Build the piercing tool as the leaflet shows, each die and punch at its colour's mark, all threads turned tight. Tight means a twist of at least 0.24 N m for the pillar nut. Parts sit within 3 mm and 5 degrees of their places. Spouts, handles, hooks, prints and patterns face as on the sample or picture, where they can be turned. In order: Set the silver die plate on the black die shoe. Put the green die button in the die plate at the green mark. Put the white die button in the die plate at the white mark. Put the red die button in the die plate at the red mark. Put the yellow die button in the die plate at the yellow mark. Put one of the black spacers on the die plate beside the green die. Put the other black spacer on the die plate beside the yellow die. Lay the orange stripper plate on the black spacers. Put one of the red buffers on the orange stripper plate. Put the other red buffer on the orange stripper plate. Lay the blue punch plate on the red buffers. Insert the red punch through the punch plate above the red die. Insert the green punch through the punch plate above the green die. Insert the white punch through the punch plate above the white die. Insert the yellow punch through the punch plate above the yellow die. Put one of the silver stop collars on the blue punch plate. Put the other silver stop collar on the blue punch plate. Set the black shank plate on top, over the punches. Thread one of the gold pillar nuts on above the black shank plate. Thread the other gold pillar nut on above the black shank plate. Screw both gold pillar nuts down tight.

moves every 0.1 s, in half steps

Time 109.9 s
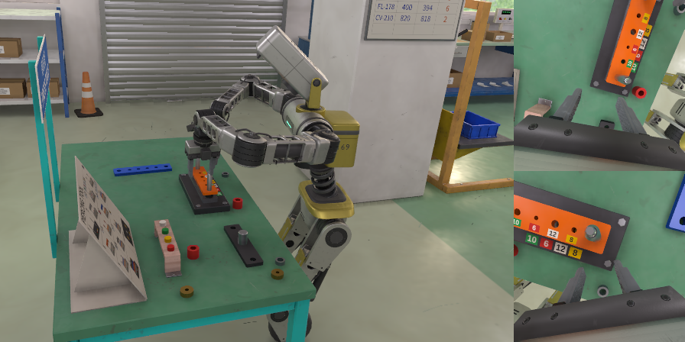C523 R458687711485597483424500566052e493624784 L457670642494598517592500538063e499618567

R564508392509500491500 L502534384514494507500
R564512392509500491500 L503532386514494507500
R563518395509500491500 L503536386514494507500
R562516393509500491500 L503534386514496507500
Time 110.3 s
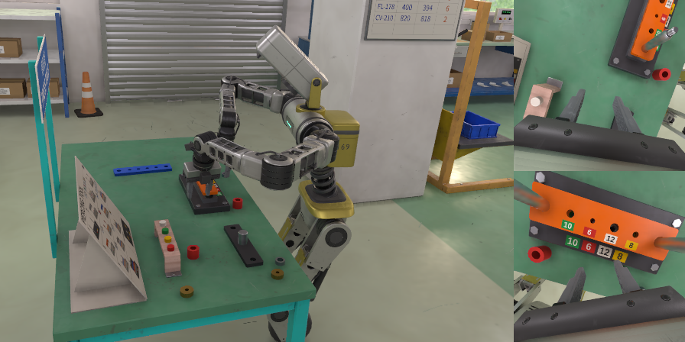C523 R473690685492599491425500566052e474622761 L457678614487595529590500543051e518625550

R562514393509500491500 L502534384514496507500
R562514397509502491500 L500532385514494507500
R556514404507500492500 L501532386514494507500
R543512428505500493500 L503534390514494507500
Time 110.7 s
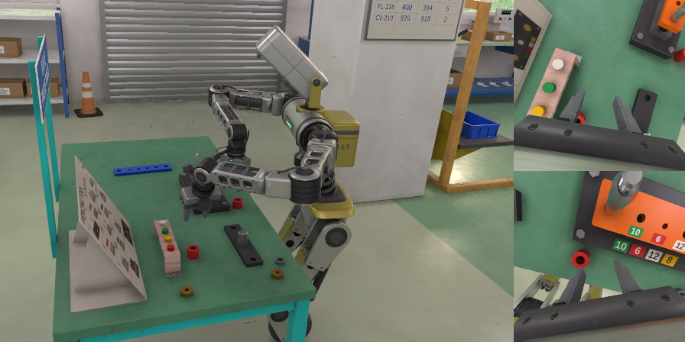C523 R486693663498600499425499566052e465625731 L458685589481590538589499546051e536630543

R526506457 L504532401512496507500
R513502481501500497500 L500530431507498505500
R504500494 L500526462504498503500
L499516485
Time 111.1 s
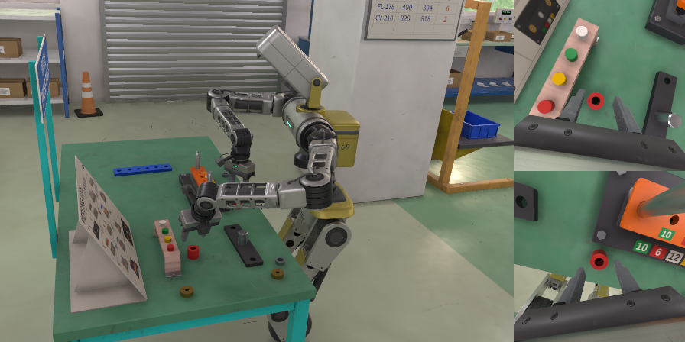C523 R490694657500600500425500566052e464626723 L458692573476587544588499548051e542632542

hold
hold
hold
hold
R500514500
